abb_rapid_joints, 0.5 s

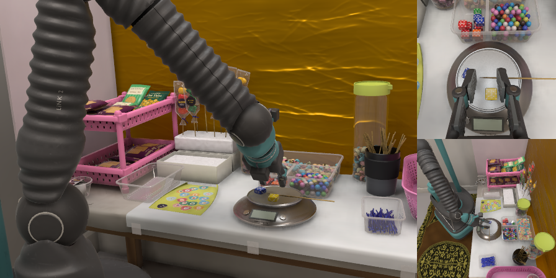R joints 14 6 135 75 43 59, 518 40 79, 48 55 -68, 74 -67 -3, 31. Torso joints 60. Camera 61 -821 418, 33 91 -24, 93 -35 -5
MoveAbsJ [14.4,6.1,134.6,74.6,42.9,59.0], vmax, fine, tool0;
g_MoveTo 30.6;
Set_torso [59.8];

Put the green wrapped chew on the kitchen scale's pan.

MoveAbsJ [0.7,9.6,124.1,54.0,37.5,89.3], vmax, fine, tool0;
g_MoveTo 13.5;
